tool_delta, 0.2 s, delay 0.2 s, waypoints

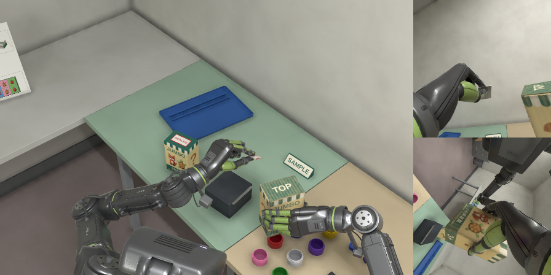R 183 1091 858, -45 37 81, -86 6 -50, 96, tips 16 -12 123, 21 105 124, 4 102 126, -13 101 122, -28 107 100. L 96 1001 979, 84 39 37, -20 87 -46, 0, tips 15 -41 124, 16 -53 126, 6 -44 68, -10 -41 60, -21 -40 54. Base. Camera 1396, -1 69 72, 100 2 0

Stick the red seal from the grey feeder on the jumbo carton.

R482516533495498498490t498511503i501493502m500493501r501497501l500500500 L536485471486541515501t501494498i501508498m500500499r500499497l500500498 B500500500
